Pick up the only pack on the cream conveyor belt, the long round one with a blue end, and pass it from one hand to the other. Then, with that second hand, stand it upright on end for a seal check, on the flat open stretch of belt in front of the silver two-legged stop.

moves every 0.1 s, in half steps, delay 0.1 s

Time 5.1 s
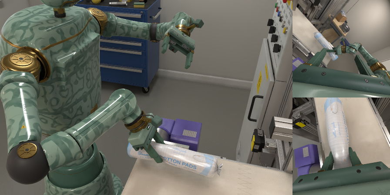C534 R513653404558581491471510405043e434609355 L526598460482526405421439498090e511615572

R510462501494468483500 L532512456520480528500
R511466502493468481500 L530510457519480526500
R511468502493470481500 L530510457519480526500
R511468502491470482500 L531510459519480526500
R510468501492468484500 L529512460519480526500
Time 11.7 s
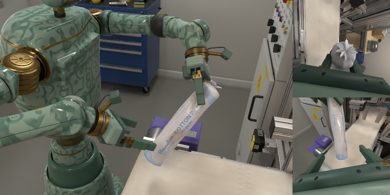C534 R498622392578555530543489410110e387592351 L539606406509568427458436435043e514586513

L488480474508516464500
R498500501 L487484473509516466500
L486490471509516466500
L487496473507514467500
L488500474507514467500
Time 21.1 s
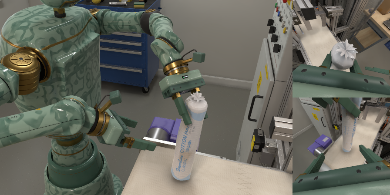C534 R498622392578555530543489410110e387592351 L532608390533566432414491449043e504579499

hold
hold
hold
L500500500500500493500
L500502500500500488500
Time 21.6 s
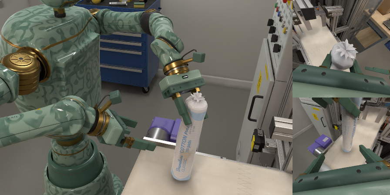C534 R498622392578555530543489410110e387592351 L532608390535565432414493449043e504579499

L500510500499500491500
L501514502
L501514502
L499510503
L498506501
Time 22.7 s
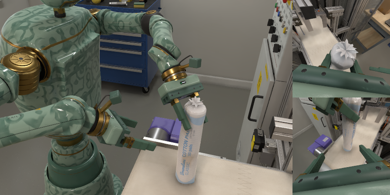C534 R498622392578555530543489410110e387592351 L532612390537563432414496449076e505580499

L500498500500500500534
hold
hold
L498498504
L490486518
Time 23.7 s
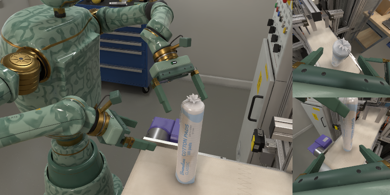C534 R498622392578555530543489410110e387592351 L524598404538563432414496449110e510570513

L467444561
L477460543
L488478522
L495492508
hold
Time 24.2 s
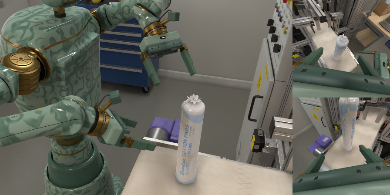C534 R498622392578555530543489410110e387592351 L519589414537563432414496449110e510563522

hold
hold
hold
hold
hold
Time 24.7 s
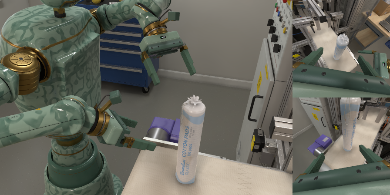C534 R498622392578555530543489410110e387592351 L519589414537564432414496449110e510563522

hold
hold
hold
hold
hold
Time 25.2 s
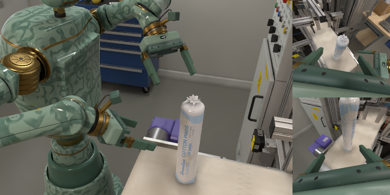C534 R498622392578555530543489410110e387592351 L519589414537564432414496449110e510563522

hold
hold
hold
hold
hold
hold
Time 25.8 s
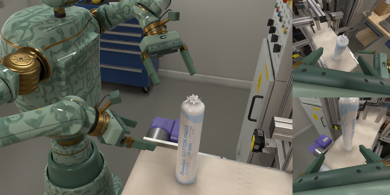C534 R498622392578555530543489410110e387592351 L519589414537564432414496449110e510563522

hold
hold
hold
hold
hold
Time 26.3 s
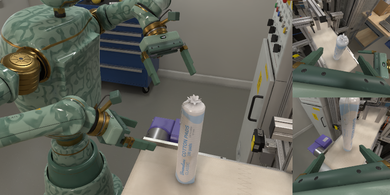C534 R498622392578555530543489410110e387592351 L519589414537564432414496449110e510563522

hold
hold
hold
hold
hold
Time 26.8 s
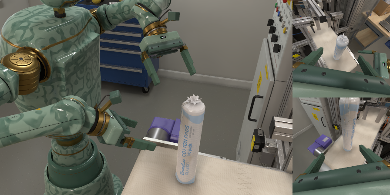C534 R498622392578555530543489410110e387592351 L519589414537564432414496449110e510563522

done
